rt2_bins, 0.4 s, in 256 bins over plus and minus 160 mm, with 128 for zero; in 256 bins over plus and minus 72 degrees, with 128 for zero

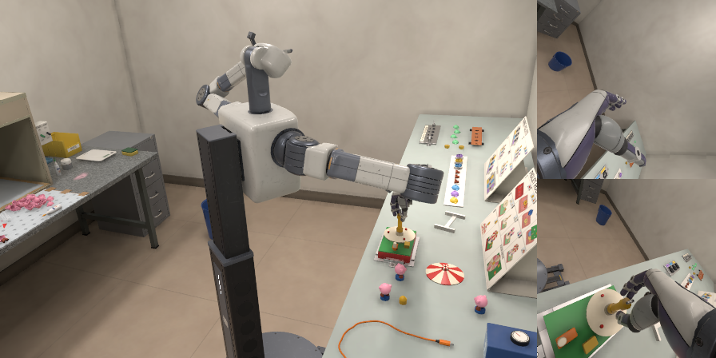R 499 -172 129, 0 0 -100, 27 96 0, 30, tips 15 24 124, 24 69 125, 6 70 125, -10 41 63, -22 39 58. L 376 445 661, 99 10 3, 8 -93 36, 96, tips 15 12 123, 21 -106 124, 4 -106 125, -13 -107 122, -28 -104 102. Base. Camera -532 -1302 990, 37 83 -42, 89 -44 -8

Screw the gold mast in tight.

0 130 127 129 128 128 133 201 129 135 127 127 124 127 128 125 127 128 127 128 128 128 129 128 128 128 128 128 128 0 128 128 128 128 128 128 128 128 128 128 128 128 128 128 128 128 128 128
